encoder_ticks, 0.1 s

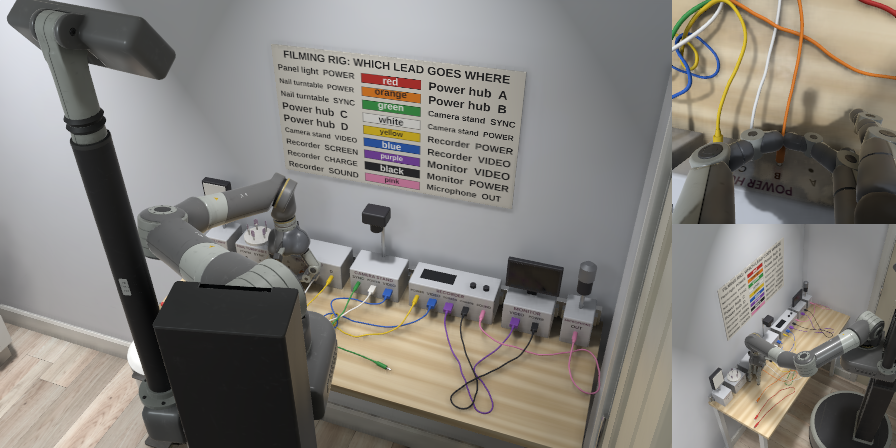R joints -55 97 -74 84 -65 -88 94, 634 105 40, -7 -8 -99, 13 99 -9, 0, tips 0 -13 159, 30 94 177, 0 8 161, -30 95 177. Torso joints 865. Base. Camera -809 -318 1312, 79 17 -59, 16 -99 -6
1426,3150,1210,3008,1309,1045,3118,0,0,-13,159,30,94,177,0,8,161,-30,95,177,865,0,0,2048

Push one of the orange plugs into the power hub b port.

1437,3147,1206,2989,1303,1043,3127,0,0,-6,155,30,94,176,0,-4,154,-30,95,177,865,0,0,2048
